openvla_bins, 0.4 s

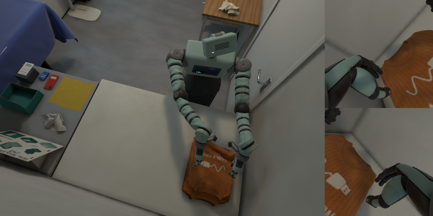R 207 301 1113, -2 49 87, -21 85 -48, 36, tips 13 15 104, 18 63 105, 3 63 105. L 398 357 1089, -3 49 87, 29 -83 47, 35, tips 13 -15 105, 18 -63 105, 3 -63 106. Base. Camera 1315, 1 -42 -91

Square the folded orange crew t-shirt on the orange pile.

128 128 127 128 128 128 112 128 128 128 128 128 128 128 128 128 128 128 127 128 128 128 110 128 128 128 128 128 128 128 128 128 172 128 128
